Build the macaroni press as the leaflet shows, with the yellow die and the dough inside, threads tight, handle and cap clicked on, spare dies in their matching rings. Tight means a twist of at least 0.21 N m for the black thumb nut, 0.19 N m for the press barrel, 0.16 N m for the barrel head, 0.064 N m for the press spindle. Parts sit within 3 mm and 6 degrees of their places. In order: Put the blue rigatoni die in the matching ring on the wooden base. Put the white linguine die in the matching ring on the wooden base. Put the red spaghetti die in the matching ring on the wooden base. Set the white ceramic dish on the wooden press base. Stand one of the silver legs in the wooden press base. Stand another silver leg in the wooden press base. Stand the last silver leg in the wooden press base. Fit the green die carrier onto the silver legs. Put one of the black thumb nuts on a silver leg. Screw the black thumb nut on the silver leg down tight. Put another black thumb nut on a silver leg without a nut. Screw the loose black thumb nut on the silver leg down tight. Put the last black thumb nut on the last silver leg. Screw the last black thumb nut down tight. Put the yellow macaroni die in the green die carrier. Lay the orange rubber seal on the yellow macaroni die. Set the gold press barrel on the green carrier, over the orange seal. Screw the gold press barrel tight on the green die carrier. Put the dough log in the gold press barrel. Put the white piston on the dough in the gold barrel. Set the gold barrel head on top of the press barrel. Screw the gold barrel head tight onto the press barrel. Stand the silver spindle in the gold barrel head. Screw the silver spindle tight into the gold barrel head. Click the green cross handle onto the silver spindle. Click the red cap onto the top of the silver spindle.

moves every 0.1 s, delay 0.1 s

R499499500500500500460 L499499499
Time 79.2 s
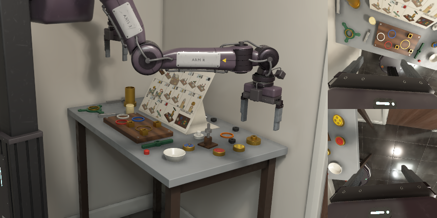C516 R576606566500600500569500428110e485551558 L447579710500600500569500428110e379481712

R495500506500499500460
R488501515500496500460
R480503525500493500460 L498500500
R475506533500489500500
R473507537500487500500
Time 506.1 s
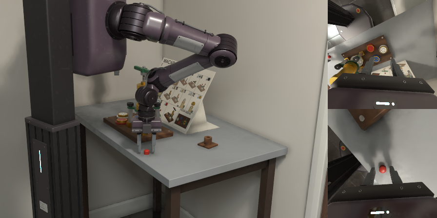C516 R484654624500600500600500507041e548551597 L447598719500600499494501600048e379503733

hold
R499500500
R499500500500500500460
hold
hold
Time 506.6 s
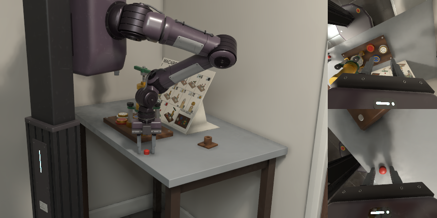C516 R484655624500600500600500507041e548552597 L447598719500600499494501600048e379503733

hold
hold
hold
hold
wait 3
R501487500500499500500
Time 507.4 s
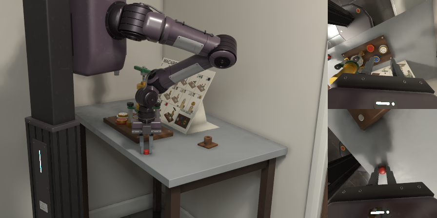C516 R484655624500600500600500507021e548552598 L447598719500600499494501600048e379503733

R503473501e505484501
R509463505500499500500e507474500
R516457510500498500500
R520455515500497500500
R521457517499496499500
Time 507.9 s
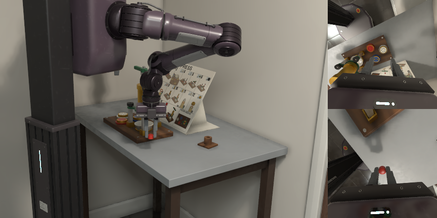C516 R489637627499600501600501510021e550542596 L447598719500600499494501600048e379503733

R521458519499496499500
R520457521500496500500e501463497
R519457523500496500500e499457500
R516457524500495500500e496457503
R513457525500495500500e493457505
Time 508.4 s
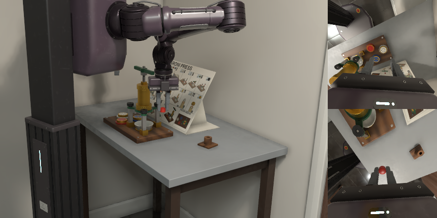C516 R500614639500600500598500517021e552522593 L447598719500600499494501600048e379503733

R510457526500495500500e490458507
R506457528500496500500e487458510
R502458528500496500500e486463512
R498458528500495500500e482464515
R493459529500495500500e482468517
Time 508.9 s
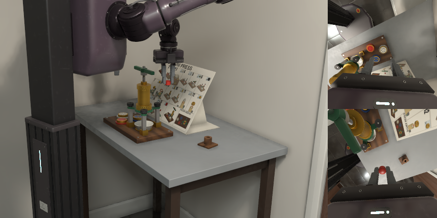C516 R504590654500600500597500526021e546500596 L447598719500600499494501600048e379503733

R487461530500495500500e478468521
R481463530500496500500e475469523
R475467529500496500500e476475526
R469473528500496500500e477483529
R464484526500497500500e477489533
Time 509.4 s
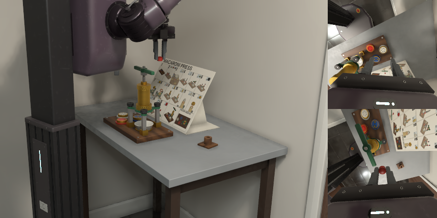C516 R494570671500600500594500534021e534482607 L447598719500600499494501600048e379503733

R462495523500498501500e479495534
R472508515501498501500
R485517506
R495516500
R499510498500500500500
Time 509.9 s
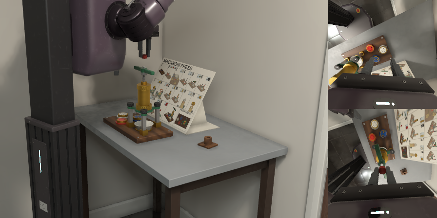C516 R480572680500600500593500538021e525481622 L447598719500600499494501600048e379503733

R500504498
hold
hold
hold
hold
hold
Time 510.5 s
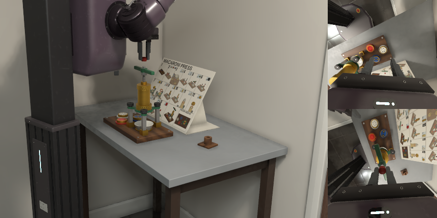C516 R480574680500600500593500538021e525482624 L447598719500600499494501600048e379503733

hold
hold
R501500498
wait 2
R500499498
hold
R500500498
R499505498
R498511499501500500500
R498511499
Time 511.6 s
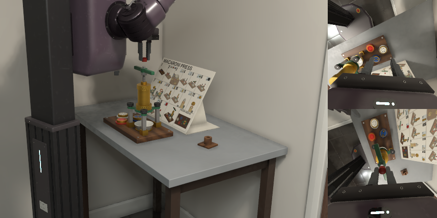C516 R480575679500600500593500538021e525482624 L447598719500600499494501600048e379503733

R500508498
R500506498
R500505498
R500504498
R500504499
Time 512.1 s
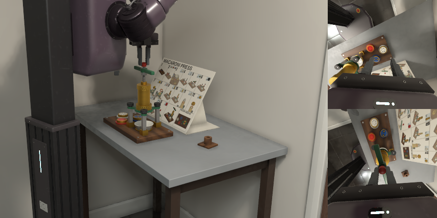C516 R479580680500600500593500538021e526485626 L447598719500600499494501600048e379503733

R500503499
hold
R500499498
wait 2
R500501498
R500503499
R500503499
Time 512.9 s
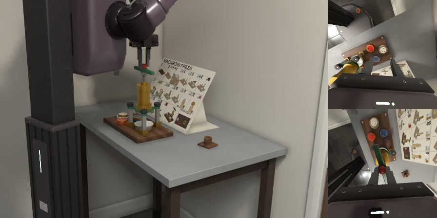C516 R479581680500600500593500538021e526485627 L447598719500600499494501600048e379503733

R500505498
hold
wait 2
R500500498
R500496498
R500495498
